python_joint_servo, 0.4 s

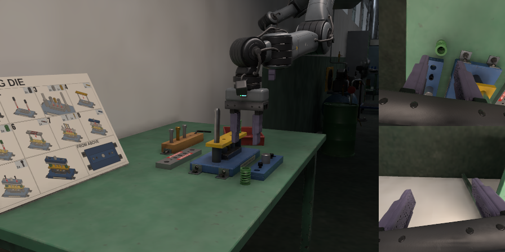R joints 48 73 -84 133 -71 -32 144, 245 -306 1067, 0 0 -100, 0 100 0, 94. L joints 7 22 69 64 -34 -88 -138, 245 712 967, 0 -1 -100, 98 -21 0, 43. Torso joints 677. Base. Camera 139 1605 1160, 27 -95 -18, -96 -27 0
right.servo_j([0.837, 1.269, -1.465, 2.323, -1.246, -0.554, 2.520])
right.gripper.move(0.094)
left.servo_j([0.123, 0.391, 1.196, 1.123, -0.597, -1.531, -2.409])
left.gripper.move(0.043)
torso.move(0.677)
base.move(0.000, 0.000, 0.000)

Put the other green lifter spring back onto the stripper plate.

right.servo_j([0.837, 1.268, -1.465, 2.323, -1.248, -0.555, 2.521])
left.servo_j([0.094, 0.425, 1.137, 1.007, -0.561, -1.409, -2.402])
